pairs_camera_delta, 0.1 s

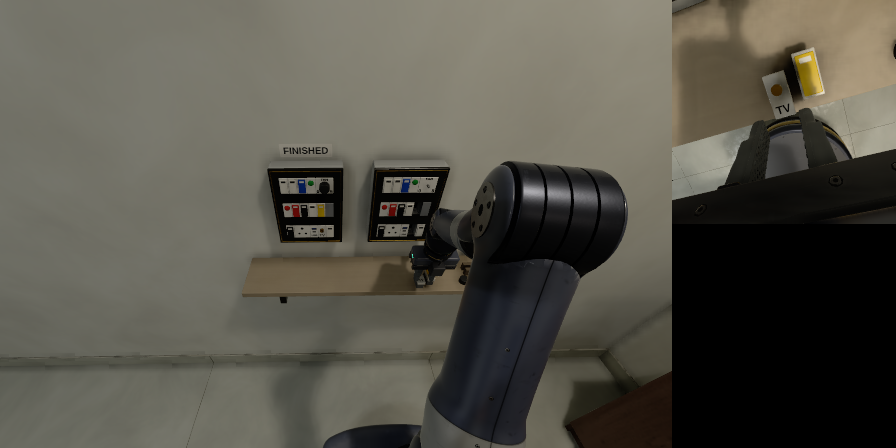R 252 150 752, 0 66 75, 100 0 0, 31. Base. Camera 1459, 0 -77 -64

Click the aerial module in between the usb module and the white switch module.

position x=+0 y=+4 z=+4 rotation rx=+0.1 ry=+0.0 rz=+0.0 | base forward=+0 left=+0 turn_left=+0.0
